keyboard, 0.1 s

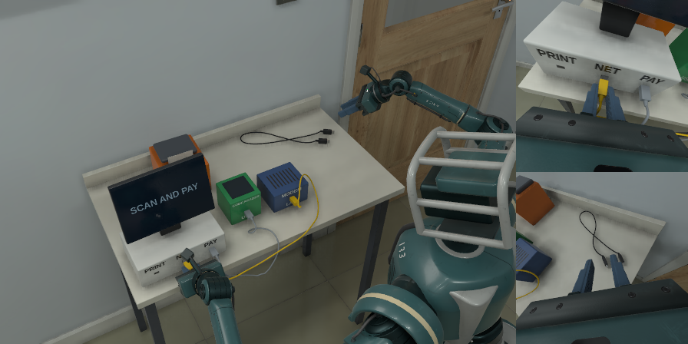R 259 1032 1395, -72 65 25, 33 0 94, 30. L -200 1140 851, -42 56 72, 86 0 51, 15. Base. Camera 1182, -1 68 73, 100 2 0

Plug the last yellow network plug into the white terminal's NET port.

L> x15
